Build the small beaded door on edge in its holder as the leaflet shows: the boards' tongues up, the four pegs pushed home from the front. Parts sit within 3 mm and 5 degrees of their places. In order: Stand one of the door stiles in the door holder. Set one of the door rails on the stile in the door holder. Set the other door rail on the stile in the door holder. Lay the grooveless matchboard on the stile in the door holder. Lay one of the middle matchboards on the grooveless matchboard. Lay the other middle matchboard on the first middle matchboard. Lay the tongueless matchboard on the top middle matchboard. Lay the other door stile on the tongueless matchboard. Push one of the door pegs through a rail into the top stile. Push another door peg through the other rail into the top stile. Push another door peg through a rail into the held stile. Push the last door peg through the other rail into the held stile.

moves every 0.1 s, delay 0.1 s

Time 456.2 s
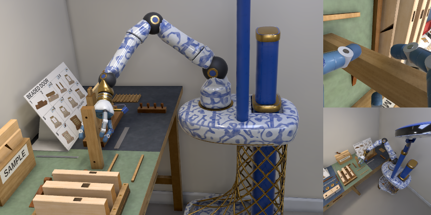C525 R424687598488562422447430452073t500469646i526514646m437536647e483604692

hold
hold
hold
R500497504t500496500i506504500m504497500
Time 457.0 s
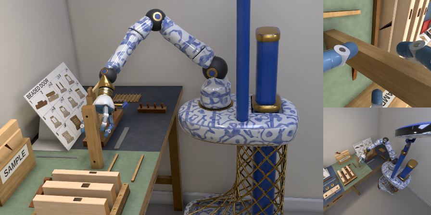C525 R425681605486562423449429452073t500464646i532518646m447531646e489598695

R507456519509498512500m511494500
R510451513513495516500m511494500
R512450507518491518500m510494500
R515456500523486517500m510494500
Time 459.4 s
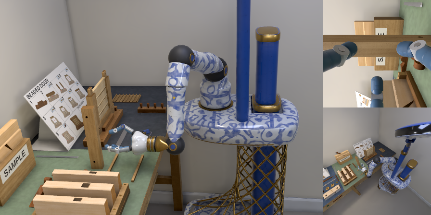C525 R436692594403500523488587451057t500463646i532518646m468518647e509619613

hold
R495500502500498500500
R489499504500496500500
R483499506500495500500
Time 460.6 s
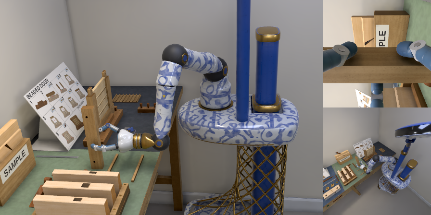C525 R421692598401500514493586450057t500463646i532518646m468518647e504618617

hold
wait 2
Rm506497502
Rm511494498
Rm514492495
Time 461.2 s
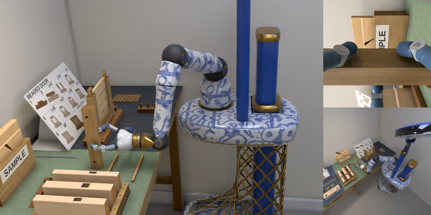C525 R421692598401500514493586450054t500463646i532518646m473516647e503619617

Rm514492495
Rm513492494
Rm513493493
Ri499501500m512492493
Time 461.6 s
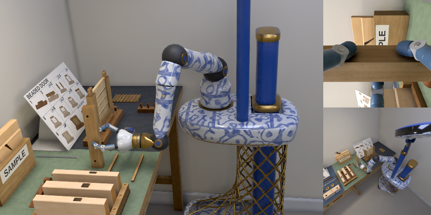C525 R421692598401500514493586450048t500462647i533517647m482511644e503619617

Rm512492493
Rt500502500m512492493
Ri497502500
Rm511492493
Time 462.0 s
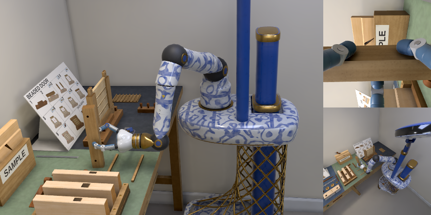C525 R421692598401500514493586450048t500462647i534516647m484510642e503619617

hold
R500499500
R500495500500500499500
R500488500498500498500
R500475502493500495500
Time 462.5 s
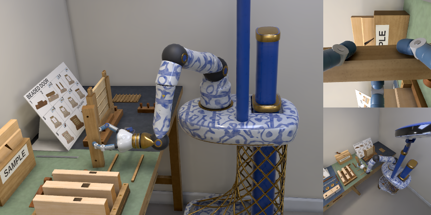C525 R421691598401501514494586450047t500462647i535516647m484510642e504616618

R500463503488501490500
R499454506483503485500
R498449510479504482500
R497448515477506481500
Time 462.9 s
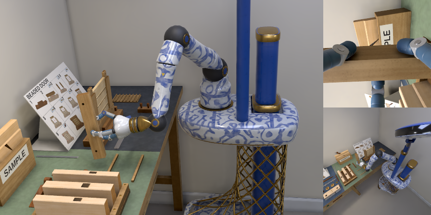C525 R421677600402516514503576435048t500462647i535516647m484510642e507601629

R496448520477508480500
R496452524479509480500
R495454529479511480500
R494458534479513480500
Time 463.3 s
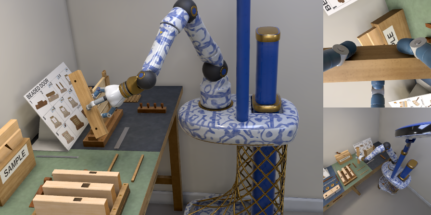C525 R420657608413548513513547412048t500462647i535516647m485510642e518582652

R493462538481514480500
R493467541482515479500
R492471545483517479500
R492477547485517479500
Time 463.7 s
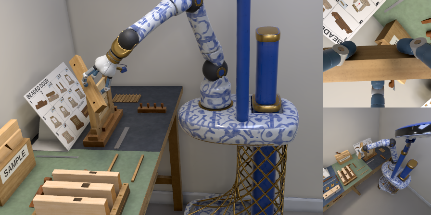C525 R418639627436576509499511401048t500462647i535516647m484510642e523577667

R492483550486519478500
R492489551488520478500
R491495552490520478500
R491504551492521478500
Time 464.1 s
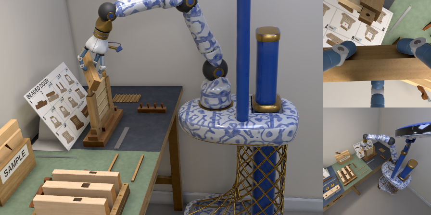C525 R417632645461592505475495403048t500462647i535516647m484510642e517578671

R492513550494522477500
R493522543496521478500
R494528535497519480500
R496527522499515484500
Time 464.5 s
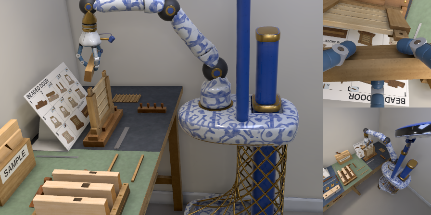C525 R414638668496600500442498419048t500462647i535516647m484510642e494591677

R499520511500510489500
R500511505
hold
hold
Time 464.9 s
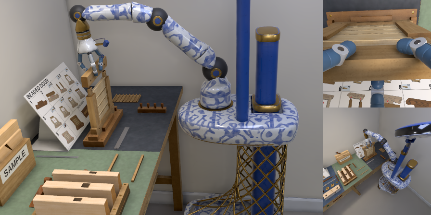C525 R414646672509600498432505426048t500462647i535516647m484510642e488597678

hold
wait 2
R501499500
R501500499
hold
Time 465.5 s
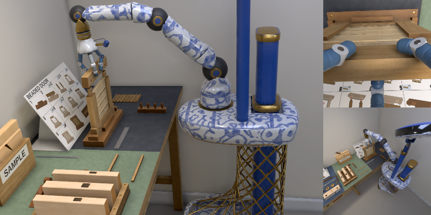C525 R414646672509600499433505426048t500462647i535516647m484510642e488597678

hold
hold
R501500501500501499500
R501501500500501498500
R502502500500500498500
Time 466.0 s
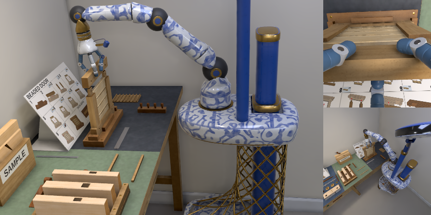C525 R414646672510599498432506427048t500462647i535516647m484510642e488597678

R502503500500500498500
R502503500500500498500
R501502500
R500503500500500499500
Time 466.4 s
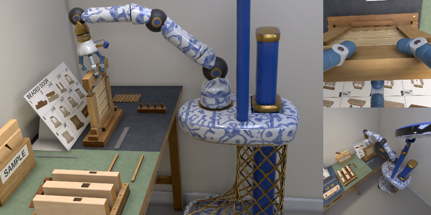C525 R415648672513599498432508427048t500462647i535516647m484510642e487598678

R499504501
R497505501
R498506500
R500505500
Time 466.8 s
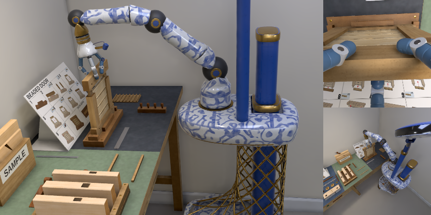C525 R414650672514599498432508427048t500462647i535516647m484510642e486599678

R501504500
hold
hold
hold
R501501500
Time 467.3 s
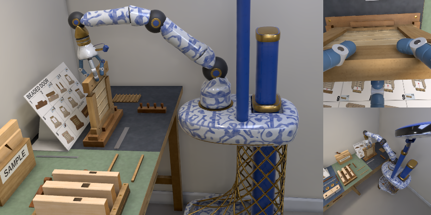C525 R414652672514599498432508427048t500462647i535516647m484510642e486599678

R500502500
R500504500
R500505500
R501506500
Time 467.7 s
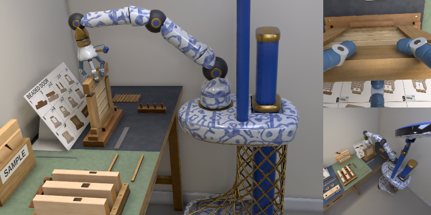C525 R414654672514599498432508427048t500462647i535516647m484510642e486599678

R501507500500500501500
R500506500
R500505500
R500504500
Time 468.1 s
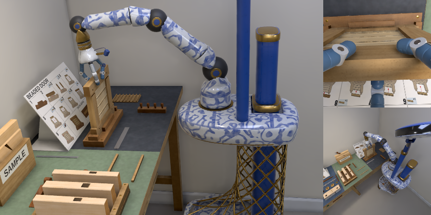C525 R414657672513599498432507427048t500462647i535516647m484510642e487598678

R500502500
R500501500
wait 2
Rt500482499i512507500m494503498
Rt500480500i514508501
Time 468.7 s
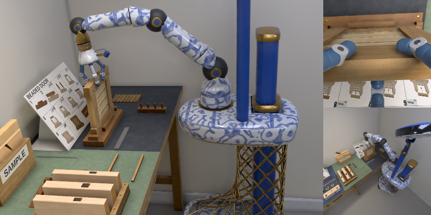C525 R414658672513599498432507427048t500461647i535516647m484510642e487598678

Rt500478499i514509500m494504498
Rt500494499i507505499m491505501
Rt500505500i499502499m487508504
Rt500509501i496500500m491505504
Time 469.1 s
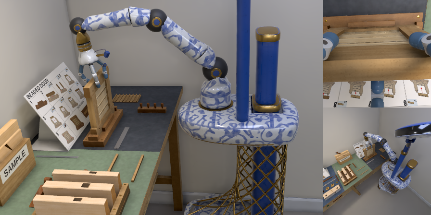C525 R414658672513599498432507427079t500439646i549524647m477513640e487598678

Rt500507500i496500500m495503503
Ri497500500m497501503
hold
Rm498501502
hold
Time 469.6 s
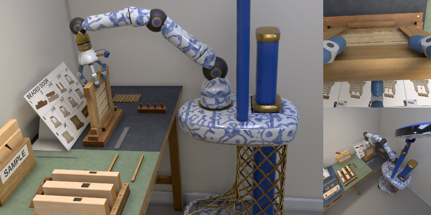C525 R414658672513599498432507427078t500449646i544525647m466520646e487598678

hold
R501494500
R502488501500501500500
R509480502500504501500
R518476505501507501500
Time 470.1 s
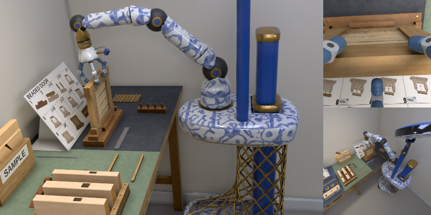C525 R416653672512599498430507429078t500449646i544525647m466520646e489596678

R530480512502512502500
R538489520502517502500
R540502529502520503500
R537514536502521503500
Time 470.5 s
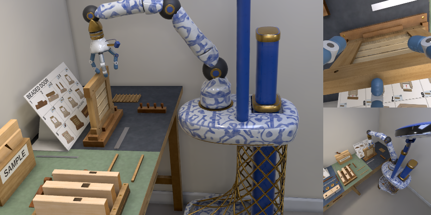C525 R431649680507600498415505447079t500449646i544525647m466520646e507583680

R532523540502521502500
R526529541502520502500
R520533542502519503500
R515535541502518503500
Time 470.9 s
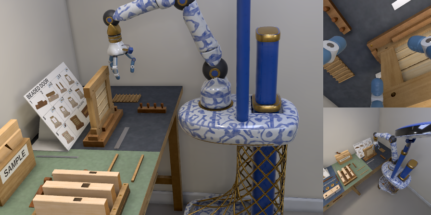C525 R442659696503600499404503472078t500449646i544525647m466520646e517578682

R509538540501514502500
R502540539501509501500
R493539534501505501500
R486536527
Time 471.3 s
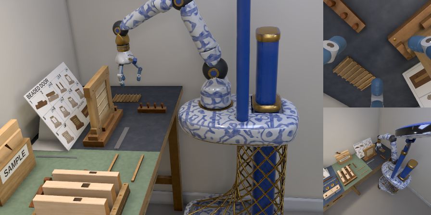C525 R445678715500600500400500492078t500449646i544525647m466520646e512581688

R485527518
R487518511
R492508504
R497502501
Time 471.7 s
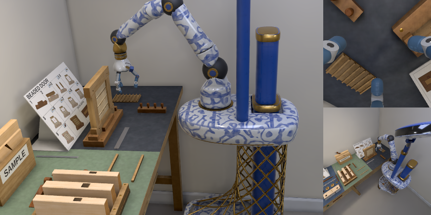C525 R440687721500600500400500492078t500449646i544525647m466520646e505586692

hold
hold
B499500500
B492500500
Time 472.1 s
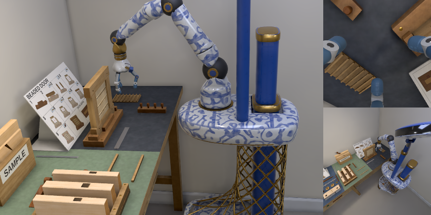C525 R440687721500600500400500492078t500449646i544525647m466520646e505585692

B479500500
B465500500
B453500499
B446501499
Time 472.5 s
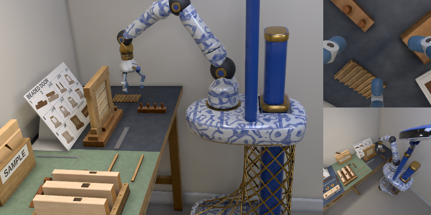C525 R451687719500600500400500492078t500449646i544525647m466520646e513586690

B445501499
B446500500
B452500500
B461500499
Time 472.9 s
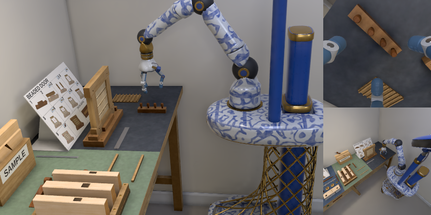C525 R477687714500600500400500492078t500449646i544525647m466520646e542585685

B476500500
hold
hold
hold
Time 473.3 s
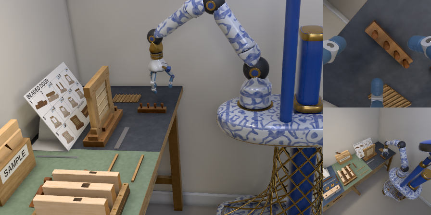C525 R483687713500600500400500492078t500449646i544525647m466520646e548585684

hold
hold
hold
hold
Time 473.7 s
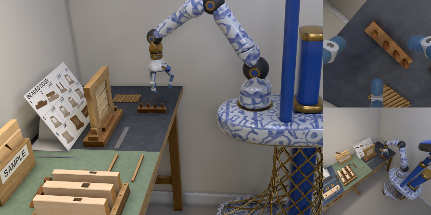C525 R483687713500600500400500492078t500449646i544525647m466520646e548585684

hold
R501504500t500504500i497499500m503498500
R501510500t500509500i492496500m507496500
R501516500t500512500i490494500m510494500
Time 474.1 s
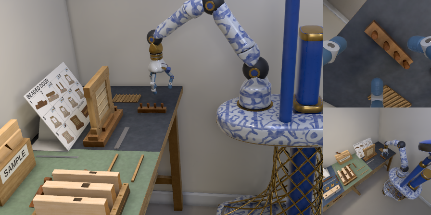C525 R483688713500600500400500492075t500451646i543525647m467519646e548586684

R501520500t500512500i490494500m510494500
R501517500t500512500i489494500m510494500
R501512500t500512500i489494500m504498500
R501506500t500512500i489494500m504498500
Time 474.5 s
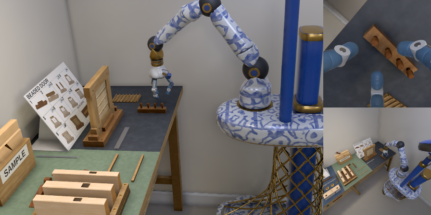C525 R483696713500600500400500492043t500469646i529517647m479512646e544588686

Rt500511500i489494500m503498500
Rt500505498i493496497m509495497
Rt500501500i498499500m501499500
Rt500502500i497498499m502499499
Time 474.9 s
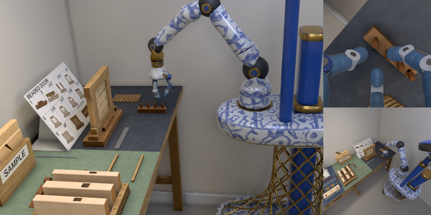C525 R483697713500600500400500492025t500478645i519511645m485509645e544588686

R501504500t500509497i488493495m509495495
R501510500t500500501i499500501m498501501
R501516500t500501500i498499500m502499500
R501519500t500497502i505503503m494503503
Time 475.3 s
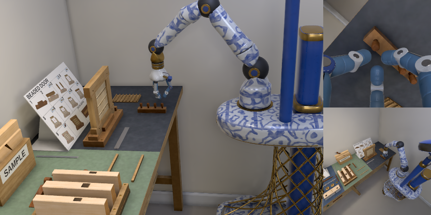C525 R484701713500600500400500492019t500481646i515509645m486508645e542589686

R501518500t500499501m496502502
R501516501
R501511501
R500507500
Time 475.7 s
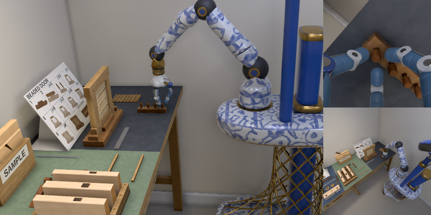C525 R484708713500600500400500492025t500480647i517510647m483510647e539592688

hold
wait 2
Rt500503500i498498500m503499500
Rt500505500i496497500m505497500
Rt500505500i496497500
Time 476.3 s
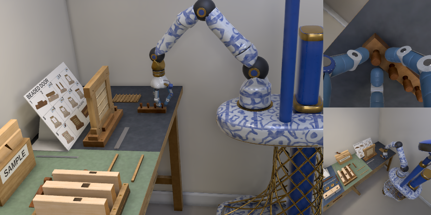C525 R484709713500600500400500492024t500480647i517510647m483510647e539592688

Rt500505500i495497500m505497500
Rt500505500i495497500m505497500
Rt500505500i495497500m505497500
Rt500502499i497498498m503498498
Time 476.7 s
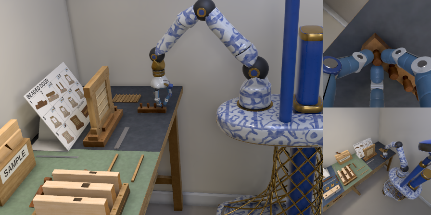C525 R484709713500600500400500492012t500486647i512507647m488507647e539592688

Rt500506496i492495494m508495494
Rt500510494i487493491m513492491
Rt500511494i486493492m514492491
Rm514493492
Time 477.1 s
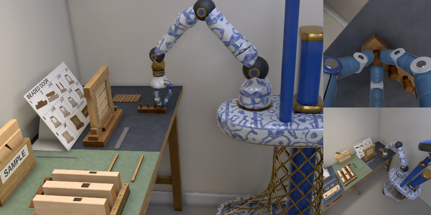C525 R484709713500600500400500492009t500488646i511506646m489506646e539592688

Ri487493493
hold
hold
R500497500
